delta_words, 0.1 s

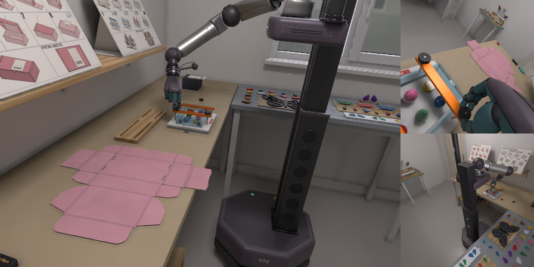R -78 429 1209, 0 100 0, 14 0 -99, 16, tips 8 30 123, 24 60 125, 5 63 125, -10 43 56, -22 42 51. Base. Camera 1294, 3 42 91, 100 -7 0

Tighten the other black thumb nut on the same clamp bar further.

R left 2 away 1 cw 9 close 14t518534485i497482492m500483493r500500500l500500500 B500500500
